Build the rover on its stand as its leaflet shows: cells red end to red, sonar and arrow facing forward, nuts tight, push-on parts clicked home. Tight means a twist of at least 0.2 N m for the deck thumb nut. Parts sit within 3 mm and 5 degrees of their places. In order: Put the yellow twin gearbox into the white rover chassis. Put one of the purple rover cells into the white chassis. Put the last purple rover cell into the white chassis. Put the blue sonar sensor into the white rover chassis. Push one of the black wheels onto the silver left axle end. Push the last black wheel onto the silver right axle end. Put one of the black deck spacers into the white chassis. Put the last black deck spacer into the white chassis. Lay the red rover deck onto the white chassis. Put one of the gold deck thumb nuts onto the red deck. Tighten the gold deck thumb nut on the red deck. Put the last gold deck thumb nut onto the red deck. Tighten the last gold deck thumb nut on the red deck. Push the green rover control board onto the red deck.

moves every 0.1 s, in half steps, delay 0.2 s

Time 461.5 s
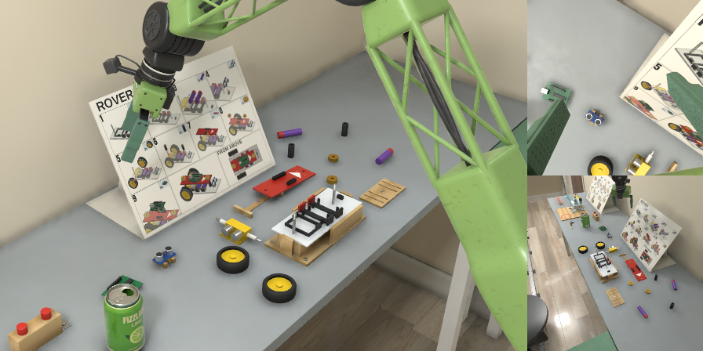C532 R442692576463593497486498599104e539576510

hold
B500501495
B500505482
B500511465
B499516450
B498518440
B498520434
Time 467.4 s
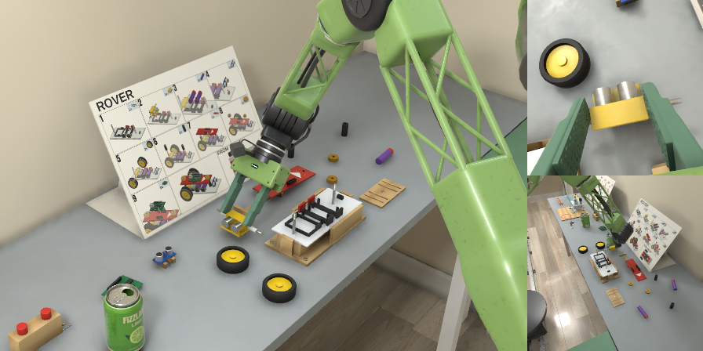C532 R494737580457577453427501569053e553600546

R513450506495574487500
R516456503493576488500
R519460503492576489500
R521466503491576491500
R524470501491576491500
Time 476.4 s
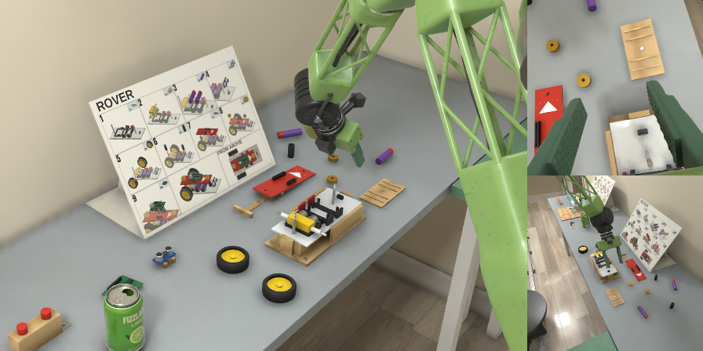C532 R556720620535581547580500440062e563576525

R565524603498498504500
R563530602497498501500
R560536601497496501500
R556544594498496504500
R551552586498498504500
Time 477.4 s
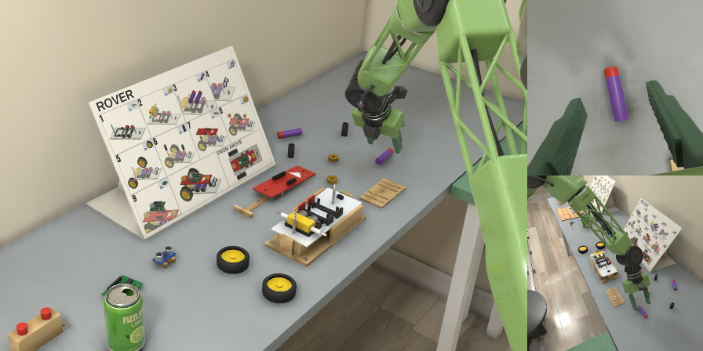C532 R584740666530585543582500443062e583602559

R502504501
R500500500
hold
R500502500500500500468
R501506503
R502514505
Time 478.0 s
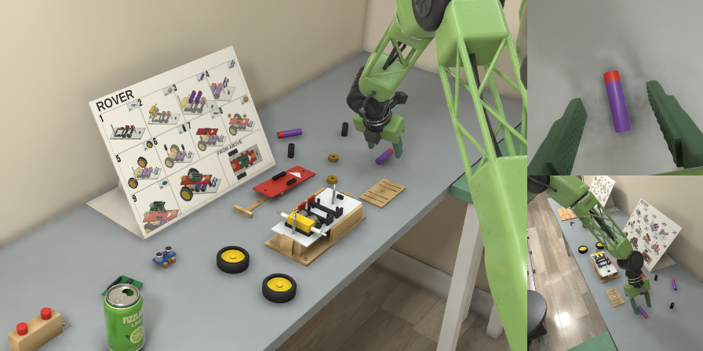C532 R585743668530585544582500443062e583606562

R505522509
R506526510
R505522507
R503514504
R502506501501500498500
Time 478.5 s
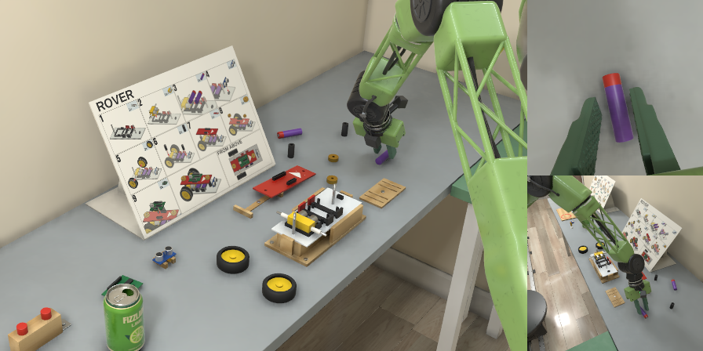C532 R586747669530585543583500444030e583609565

hold
hold
hold
R500500500500500500470
hold
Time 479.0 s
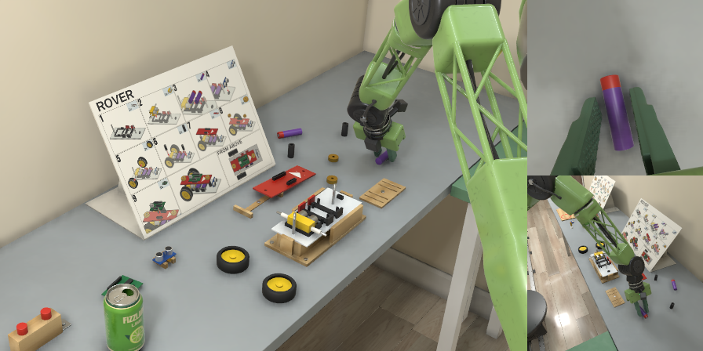C532 R586749670531585544582499443030e583611566

hold
hold
hold
hold
R500498500
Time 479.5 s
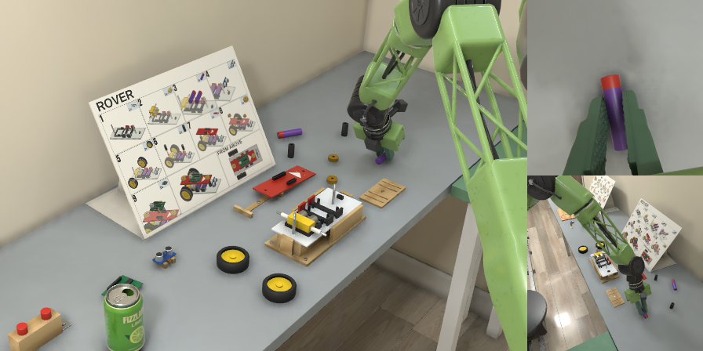C532 R586749670531585544583499444016e583611566

R500484500
R498466499
R494440490501490498500
R486420480500476496500
R473410460498458490500
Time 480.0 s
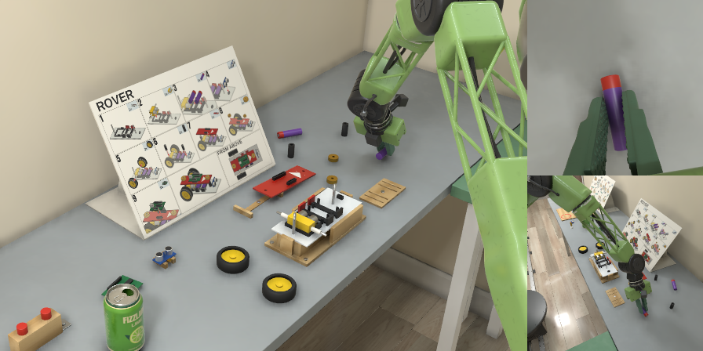C532 R586744670530584544583499444016e583608564

R461414443495444484500
R451424427494438481500
R446436415491434482500
R441450406491432482500
R441462402494436486500
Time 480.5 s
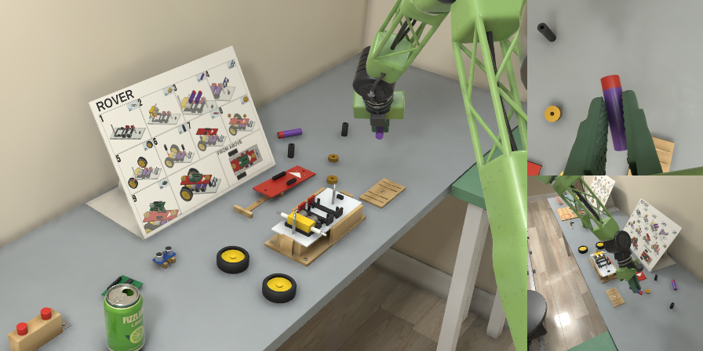C532 R576722655518583553598486488016e584588546

R436474399495446497500
R431482397495458511500
R430492394493468523500
R431502392492474530500
R431516390492472530500
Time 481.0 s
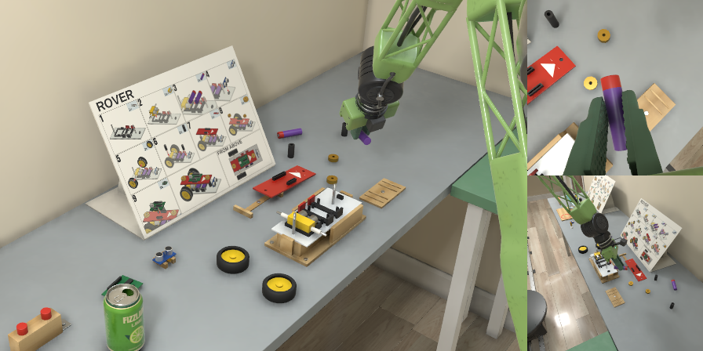C532 R559713628493585553591484537016e584571526

R431528390492464525500
R440544404494452513500
R453558419498446499500
R470566447500458496500
R485564472499476497500
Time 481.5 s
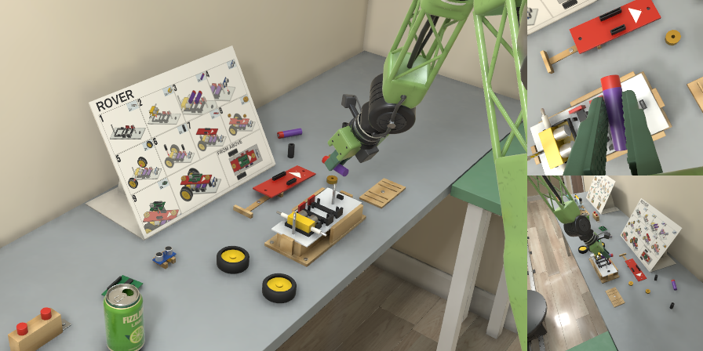C532 R542719601462584540574501567016e584566518

R495552488498488499500
R499536497
R502516501
hold
hold
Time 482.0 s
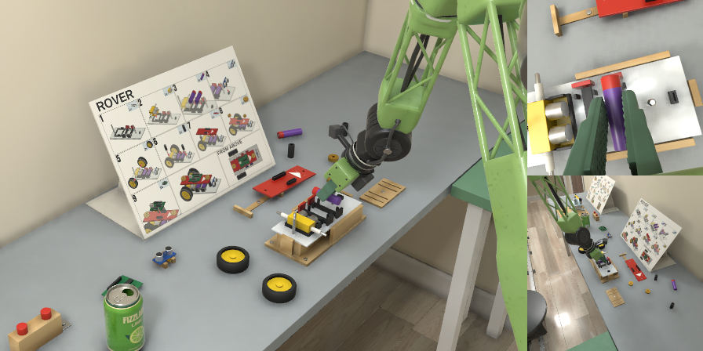C532 R539732595458584533561500579016e581573528

R500502500
R497506501
R497506501
R500506500
R501506498
R500508500
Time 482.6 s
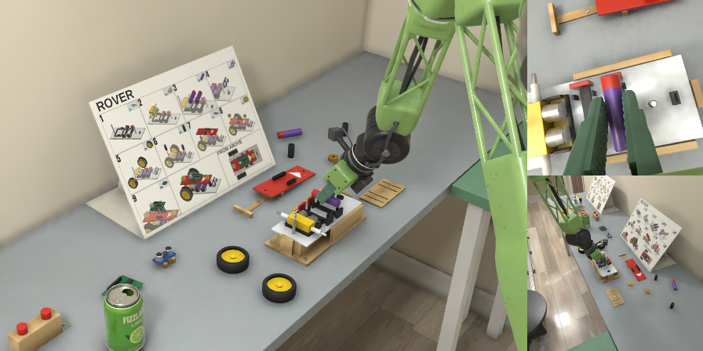C532 R539733595458584533561500579016e580574529

hold
hold
hold
R500506500
R500510500
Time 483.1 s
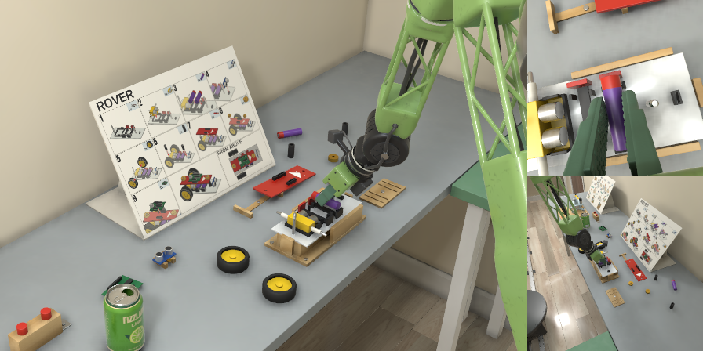C532 R539734595458584533561500579016e580575530

R500512500
R500512500
R500514500
R500514500
R500508500
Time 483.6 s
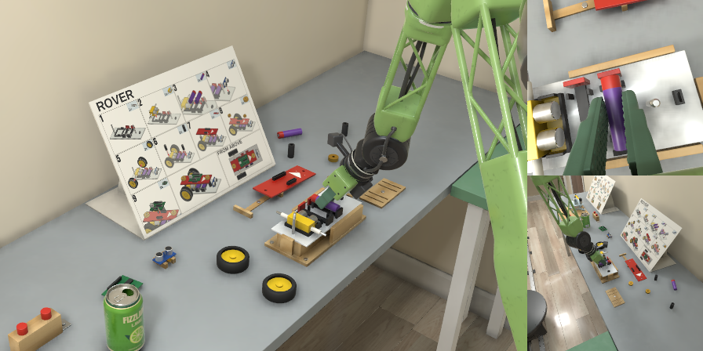C532 R539736595458584533561500579016e579576531

R500502500
R500500500
hold
hold
R500500500501500498510
R500500500501500498506
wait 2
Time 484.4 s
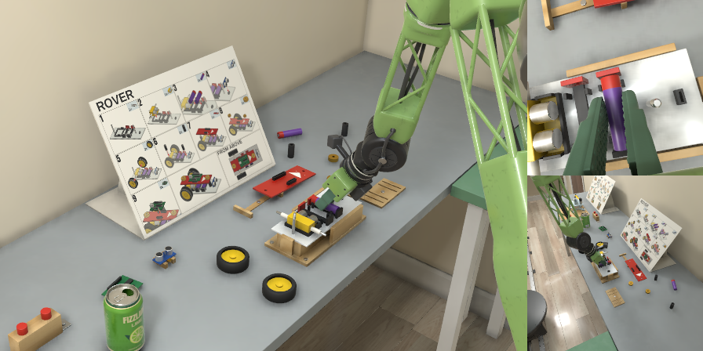C532 R539737595458584533562500579018e579577532

R500490500
R500474500
R501456498
R500442500
R497440510499494502500
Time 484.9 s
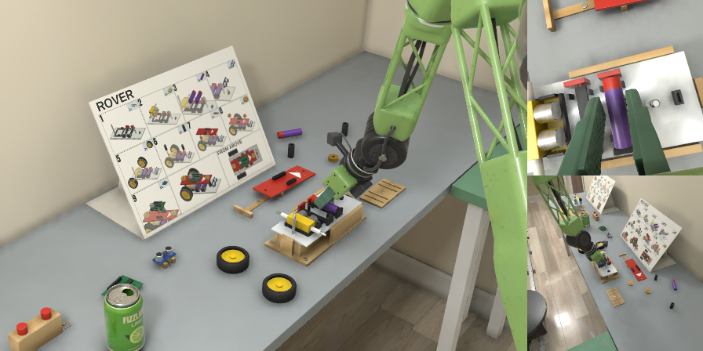C532 R539735595458585533562499579022e579575530

R497454525499486502500
R495474542499482502500
R491486564500476504500
R491496582500472504500
R492504598500470504500
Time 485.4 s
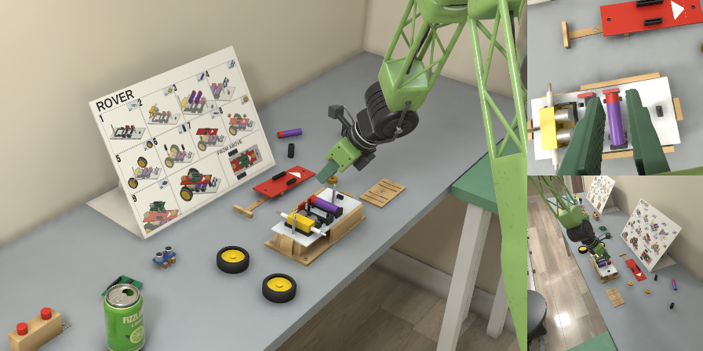C532 R538722600455584529555500584022e584570524

R489508608502468505500
R488514615502468505500
R488516615502468505500
R488516615502468505500
R490520615502470505500
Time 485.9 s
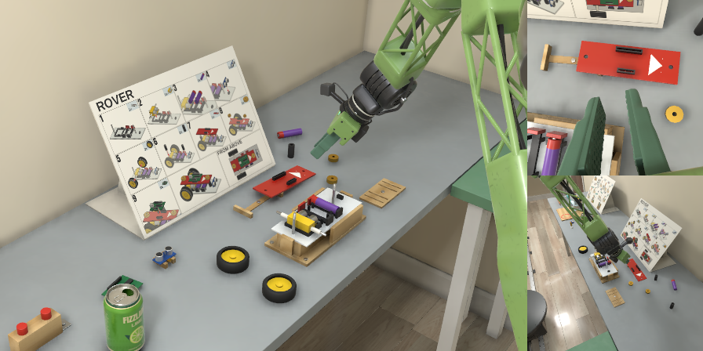C532 R535723627445582515529502596022e587584543

R489520613502470505500
R487520607502470505500
R490522602502472505500
R489522595502474505500
R489522586502476505500
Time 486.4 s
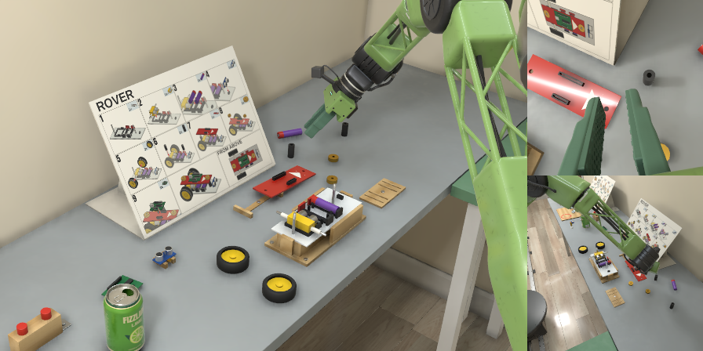C532 R532728658440580498499502600022e587610566

R488520579502478505500
R488520570500480504500
R487522563500480504500
R488522552502482505500
R486522542502484505500
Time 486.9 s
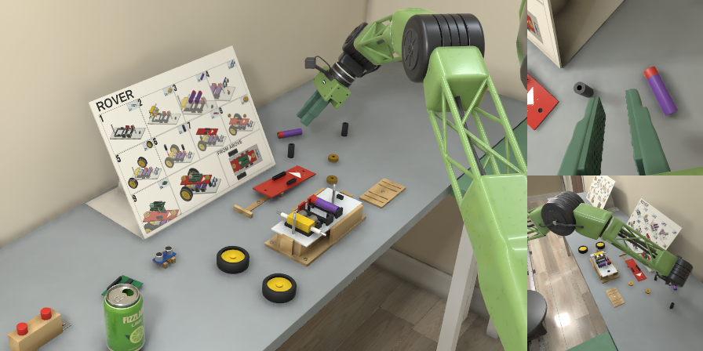C532 R530734680440578484476502597022e586642584

R485520530501486503500
R486522520501488503500
R488518507501492503500
R487520500501496503500
R489516499
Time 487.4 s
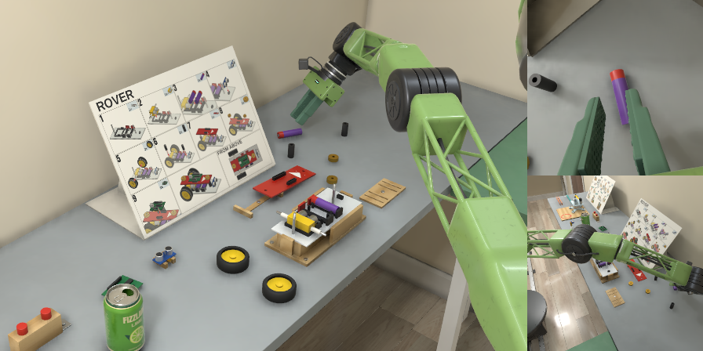C532 R527740691442577475462501592022e584672594

R496506500
hold
hold
R496506500499500502508
R492514498
